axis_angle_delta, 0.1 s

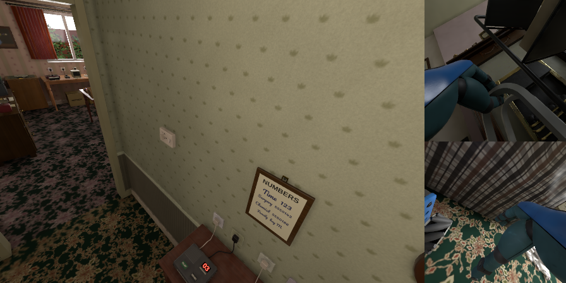R 211 -301 262, -1 -4 -100, 98 -19 0, 96, tips 15 -12 123, 21 106 124, 4 106 125. L 764 336 397, 92 19 -34, -34 -6 -94, 0, tips 15 -42 123, 20 -51 124, 5 -46 123. Base. Camera -1643 -1878 1914, 27 82 -50, 96 -26 9

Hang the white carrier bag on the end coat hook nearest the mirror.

right position: 0.0 0.0 0.0; rotation: 0.24 -0.97 0.06 0.1
left position: 0.0 -0.1 1.3; thumb: 0.3 -2.2 -1.0; index: 0.0 1.2 -0.6; middle: 0.0 0.5 -0.3
base: 0.0 0.0 0.0
